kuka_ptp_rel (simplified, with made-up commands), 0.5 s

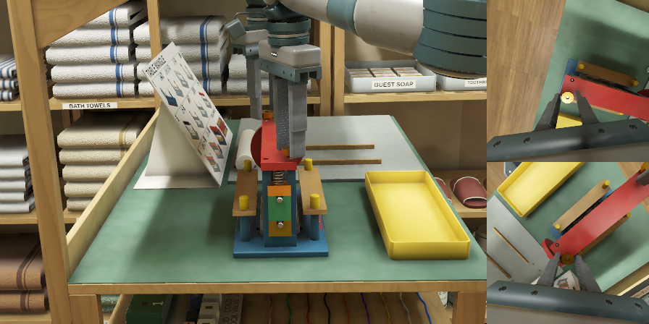R joints 95 18 -85 66 91 -98 -86, 736 -110 190, 0 0 -100, 71 71 0, 39. L joints 96 26 -86 83 95 -97 86, 678 136 190, -1 -1 -100, 48 -88 0, 38. Torso joints 651. Base. Camera 639 1187 504, 11 -95 -31, -99 -10 -4

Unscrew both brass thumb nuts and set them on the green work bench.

R: PTP_REL {A1 0.19, A2 0.07, A3 -0.58, A4 0.12, A5 0.47, A6 0.49, A7 58.17}
L: PTP_REL {A1 -0.58, A2 -0.18, A3 0.78, A4 0.06, A5 -0.88, A6 -0.71, A7 -58.24}
SET_torso({t1 1.1})
